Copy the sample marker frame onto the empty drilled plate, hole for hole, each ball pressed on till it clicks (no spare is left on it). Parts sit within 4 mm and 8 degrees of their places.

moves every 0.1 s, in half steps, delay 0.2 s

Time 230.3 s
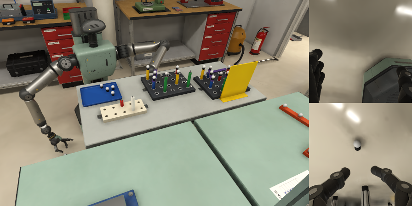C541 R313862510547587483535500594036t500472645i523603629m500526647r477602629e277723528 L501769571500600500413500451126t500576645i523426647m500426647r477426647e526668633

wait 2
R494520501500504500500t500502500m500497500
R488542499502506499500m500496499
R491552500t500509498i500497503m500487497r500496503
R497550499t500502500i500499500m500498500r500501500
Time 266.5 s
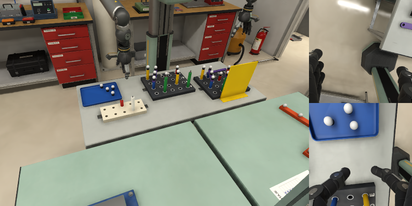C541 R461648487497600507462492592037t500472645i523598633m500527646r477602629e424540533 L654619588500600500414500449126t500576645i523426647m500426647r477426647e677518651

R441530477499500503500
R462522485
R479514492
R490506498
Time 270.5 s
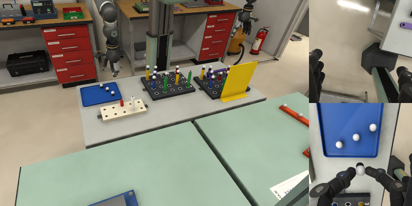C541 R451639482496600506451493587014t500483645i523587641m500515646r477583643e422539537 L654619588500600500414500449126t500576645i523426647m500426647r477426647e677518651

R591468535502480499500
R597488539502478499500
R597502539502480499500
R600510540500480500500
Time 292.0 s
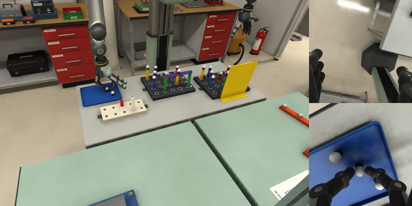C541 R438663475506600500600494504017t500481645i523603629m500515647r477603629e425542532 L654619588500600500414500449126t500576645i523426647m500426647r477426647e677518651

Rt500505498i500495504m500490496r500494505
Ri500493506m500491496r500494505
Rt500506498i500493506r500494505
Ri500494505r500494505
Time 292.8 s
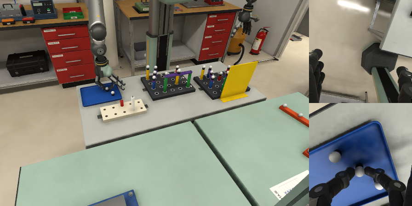C541 R438663475506600500600494504015t500481645i523593637m500514646r477591638e425542532 L654619588500600500414500449126t500576645i523426647m500426647r477426647e677518651

R510468502500508500500r500493504
R528452503500512500500
R547442502500514500500
R569440501500514500500
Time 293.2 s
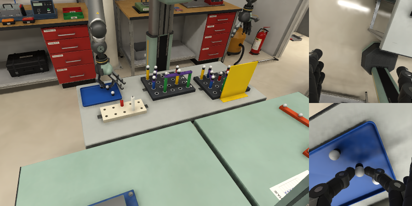C541 R440658475506600500600494499015t500481645i523591638m500514646r477584642e424541534 L654619588500600500414500449126t500576645i523426647m500426647r477426647e677518651

R586444500500516500500
R597450499500516500500
R600454502502516499500
R602458501501516497500
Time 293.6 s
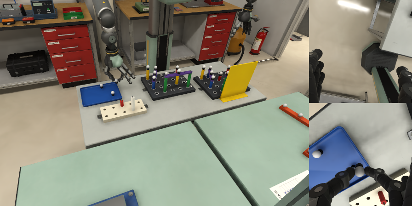C541 R456646475506600499599494488015t500481645i523591638m500514646r477582643e423539535 L654619588500600500414500449126t500576645i523426647m500426647r477426647e677518651

R602462501499514498500
R602464501500514500500
R602462501502516499500
R604462500502516499500e553486453
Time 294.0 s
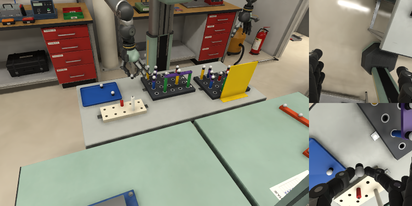C541 R477638474506600498597494477015t500481645i523591638m500514646r477582643e428538529 L654619588500600500414500449126t500576645i523426647m500426647r477426647e677518651

R604464500501514497500e559484455
R602464501500514500500e561488452
R600468502500516500500e568488455
R587476502502516499500
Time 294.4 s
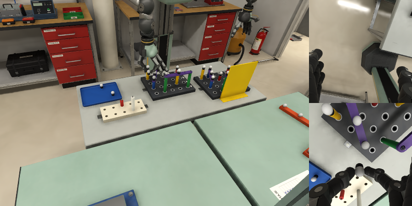C541 R499630474506600498594494466015t500481645i523591638m500514646r477582643e439536520 L654619588500600500414500449126t500576645i523426647m500426647r477426647e677518651

R572482502501514497500
R549492501499512498500
R528500503500510500500
R512500501
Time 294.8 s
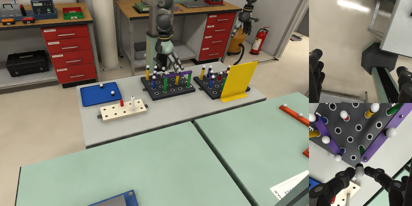C541 R517625474506600498589494455015t500481645i523591638m500514646r477582643e451534512 L654620588500600500414500449126t500576645i523426647m500426647r477426647e677518651

hold
hold
hold
hold
hold
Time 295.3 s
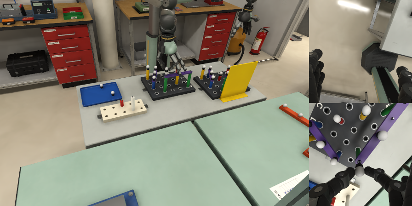C541 R520626473505600498588494452015t500481645i523591638m500514646r477582643e455534510 L654619588500600500414500449126t500576645i523426647m500426647r477426647e677518651

R496500502
hold
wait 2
R503506501
R504514498
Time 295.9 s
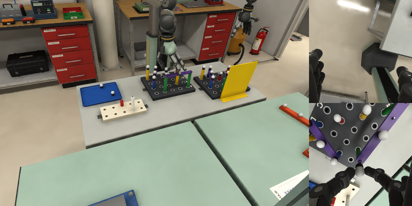C541 R519626473506600498588494452015t500481645i523591638m500514646r477582643e454534510 L654619588500600500414500449126t500576645i523426647m500426647r477426647e677518651

R502516499
R499516503
R497514503
R499514503
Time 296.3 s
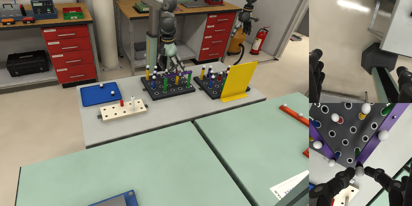C541 R520629473506600498588494452015t500481645i523591638m500514646r477582643e455535510 L654619588500600500414500449126t500576645i523426647m500426647r477426647e677518651

hold
R499502503
hold
hold
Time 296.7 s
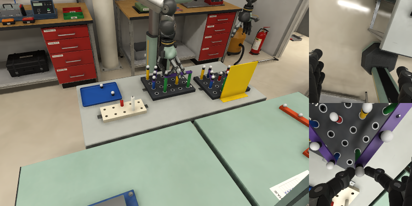C541 R520631473506600498588494452014t500482645i523591638m500514646r477582643e456536509 L654619588500600500414500449126t500576645i523426647m500426647r477426647e677518651

Rt500508497m500489496r500501499
Rt500516494i500501499m500478490r500503499
Rt500524489m500467482r500501499
Rt500525488i500499501m500465479r500498501
Rt500523489i500495503m500465480r500496502
Rt500522489m500467481r500496502
Rt500521490m500468482r500496502
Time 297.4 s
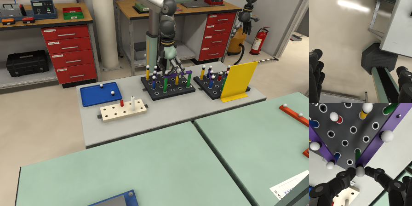C541 R520632473506600498588494453012t500484644i523592638m500514646r477583642e456536509 L654619588500600500414500449126t500576645i523426647m500426647r477426647e677518651

Rt500520490i500496502m500469483
Ri500496502
Ri500496502
Rt500520491i500496502
Ri500496502m500468483
hold
Rt500515493m500475488
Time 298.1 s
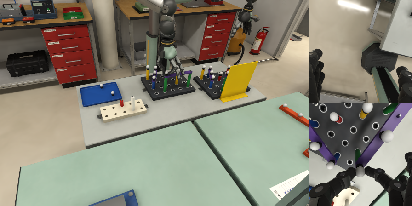C541 R520632473506600498588494453012t500484644i523581644m500514646r477578645e456536510 L654619588500600500414500449126t500576645i523426647m500426647r477426647e677518651

Rt500505498i500501500m500491497
Rt500499500i500502499m500500501
Rm500501500
hold
Rt500499500m500500499
Rt500497500m500502499
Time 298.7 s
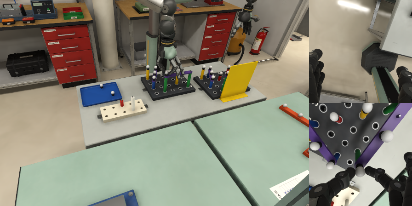C541 R520631473506600498588494453016t500482644i523582644m500516647r477578645e456536510 L654619588500600500414500449126t500576645i523426647m500426647r477426647e677518651

hold
Rt500497500m500503500
Rt500499500i500507496m500503500r500508496
Ri500513492r500515491
R499494503i500513491r500519488
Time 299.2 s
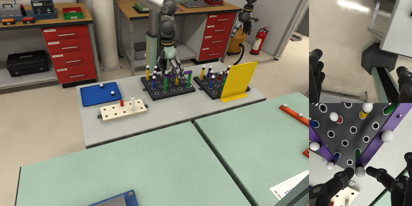C541 R520632473506600498588494453021t500479644i523582643m500518646r477578645e456536509 L654619588500600500414500449126t500576645i523426647m500426647r477426647e677518651

R499492503i500512491r500515490
R499492503i500509493r500511492
Ri500507495r500506495
Ri500504497r500504497
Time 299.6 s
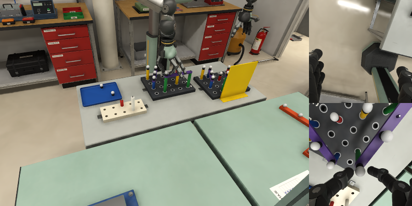C541 R520631473506600498588494453024t500479644i523596634m500520646r477597633e455536510 L654619588500600500414500449126t500576645i523426647m500426647r477426647e677518651

Ri500502498
Rm500499500
Rt500504500m500496500
hold
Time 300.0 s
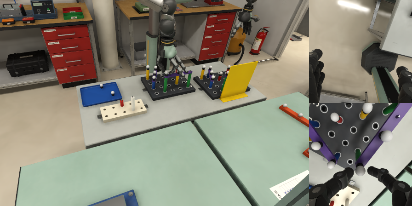C541 R520631473506600498588494453024t500479644i523601631m500520646r477603629e455536510 L654619588500600500414500449126t500576645i523426647m500426647r477426647e677518651

Rm500496500
Rt500504500m500496500
Rt500505498m500491497
Rt500519491i500501499m500471485r500497502
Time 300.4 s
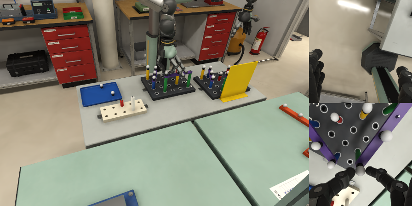C541 R520631473506600498588494453017t500482644i523599633m500517646r477603629e455536510 L654619588500600500414500449126t500576645i523426647m500426647r477426647e677518651

Rt500530482i500498502m500456469r500494505
Rt500531482i500495504m500457469r500494505
Ri500494504m500458470r500494505
Rt500529484i500494504m500459471r500494505
R499500503i500495504r500493505
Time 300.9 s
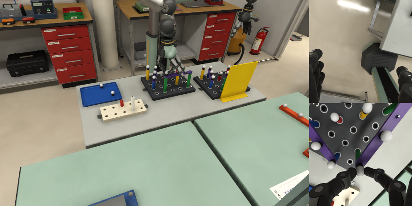C541 R520631473506600498588494453011t500485643i523596635m500513645r477598633e455536510 L654619588500600500414500449126t500576645i523426647m500426647r477426647e677518651

R498502501i500493504m500459472r500493505
R498502501t500528485r500496503
Ri500496502m500460473r500496503
Ri500496502r500498501
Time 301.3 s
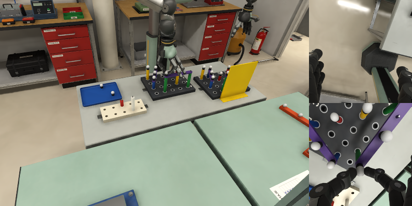C541 R520631473506600498588494453011t500485643i523589640m500513645r477591639e455536510 L654619588500600500414500449126t500576645i523426647m500426647r477426647e677518651

Rt500527485i500495502r500499500
R499502503
R499510503i500496502r500498501
R497520503i500497501r500495503
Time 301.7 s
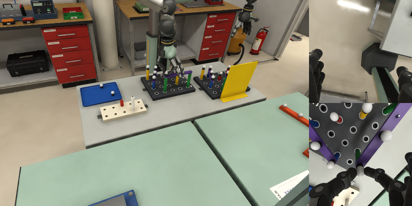C541 R520631473506600498588494453011t500485643i523582643m500513645r477587641e455536510 L654619588500600500414500449126t500576645i523426647m500426647r477426647e677518651

R495526504
R495530503t500528485m500459472
R495530503501500502500t500529484m500457470
R495526503t500530483m500454467
